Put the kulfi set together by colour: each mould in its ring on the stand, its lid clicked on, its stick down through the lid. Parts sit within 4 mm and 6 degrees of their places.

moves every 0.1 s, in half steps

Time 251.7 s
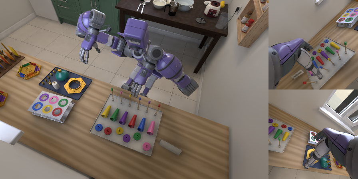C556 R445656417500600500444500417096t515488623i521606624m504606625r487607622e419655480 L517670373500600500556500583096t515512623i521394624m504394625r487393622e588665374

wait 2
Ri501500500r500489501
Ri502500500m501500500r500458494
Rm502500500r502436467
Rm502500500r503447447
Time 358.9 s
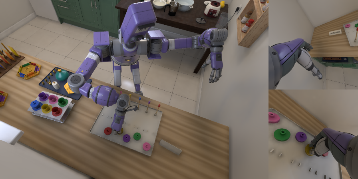C556 R490729329500600500466500406007t514536624i524556626m506558625r490540561e427673377 L623662397500600500484500599096t515512623i521394624m504394625r487393622e627664475

R500476500
R500450500501500502500t503510497r500501497
R496422501
R488408501500502500500e487450506
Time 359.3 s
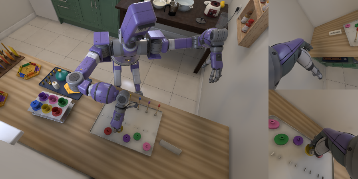C556 R490720329500600500466500406007t515536624i524556626m506558625r490541558e427669377 L623662397500600500484500599096t515512623i521394624m504394625r487393622e627664475

R466406505500504500500r500501498
R444412509500506500500
R423432514500506500500
R405456517502506499500i498493498r500502499
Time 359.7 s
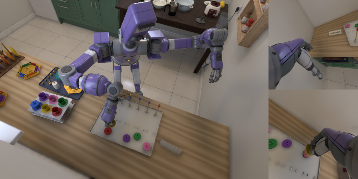C556 R477701331500600500462500407007t515535624i524556626m506558625r490542556e418661382 L623662397500600500484500599096t515512623i521394624m504394625r487393622e627664475

R395480518502508499500t502511496i498493497e420496550
R395492518500508500500t502513496i498492497m500494498e424498556
R393498518501506502500m500494497
R393498518501506502500t503514495i498492497
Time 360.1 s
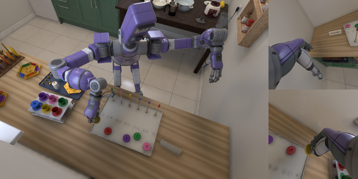C556 R454699335500600500458500409006t515535624i524556626m506558625r490544555e401661394 L623662397500600500484500599096t515512623i521394624m504394625r487393622e627664475

R395498518500508500500
R391500519500508500500
R393500518501508502500t502513496
R393500518501506502500t502514495
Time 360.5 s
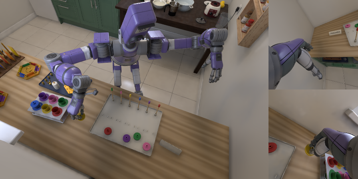C556 R431698339500600500453500412006t515536624i524556626m506558625r490544555e388664409 L623662397500600500484500599096t515512623i521394624m504394625r487393622e627664475

R395500518502506499500
R391498519500508500500
R395498518500508500500t503514496
R391498519500508500500t503512497i498493498
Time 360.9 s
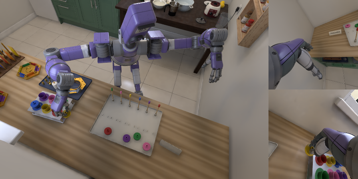C556 R408698343500600500448500414006t515536624i524556626m506558625r490544555e380667424 L623662397500600500484500599096t515512623i521394624m504394625r487393622e627664475

R391498519500506500500t503513496i498492497
R393500518501506502500t503514495
R395500518501508502500
R396498520498508501500
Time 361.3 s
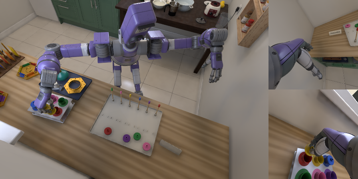C556 R384698347500600501444500417006t515536624i524556626m506558625r490544555e377668436 L623662397500600500484500599096t515512623i521394624m504394625r487393622e627664475

R397498519498506501500e495512536 Le501500502
R407498517500506500500
R426500512500506500500
R449502510
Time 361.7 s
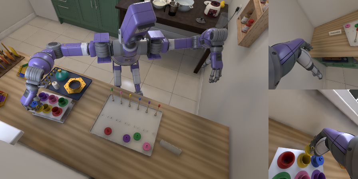C556 R366698350500600500441500420006t515536624i524556626m506558625r490544555e376670442 L623662397500600500484500599096t515512623i521394624m504394625r487393622e627664475

R472500505
hold
hold
hold
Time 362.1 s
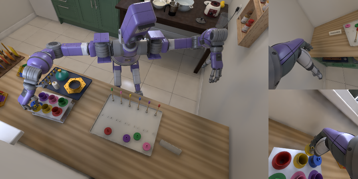C556 R364698350500600500441500420006t515536624i524556626m506558625r490544555e376670443 L623662397500600500484500599096t515512623i521394624m504394625r487393622e627664475

R500500500
R502500501
R514502515
R526506528
R527510532
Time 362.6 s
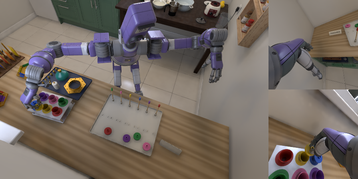C556 R367698353500600500441500420006t515536624i524556626m506558625r490544555e376670446 L623662397500600500484500599096t515512623i521394624m504394625r487393622e627664475

R524514527
R515518517
R506520507
R500520500
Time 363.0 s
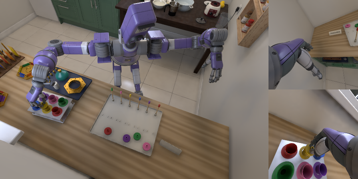C556 R370702357500600500441500420006t515536624i524556626m506558625r490544555e376671450 L623662397500600500484500599096t515512623i521394624m504394625r487393622e627664475

R499520498
R500520500
R500518500
hold
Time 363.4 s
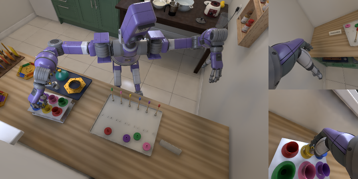C556 R370706357500600500441500420006t515536624i524556626m506558625r490544555e376671451 L623662397500600500484500599096t515512623i521394624m504394625r487393622e627664475

hold
hold
R500506500
R500510500
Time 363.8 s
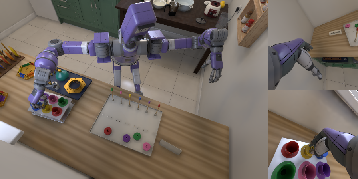C556 R370706357500600500441500420006t515536624i524556626m506558625r490544555e376671451 L623662397500600500484500599096t515512623i521394624m504394625r487393622e627664475

R501512502
R499516502
R498520501
R498524501
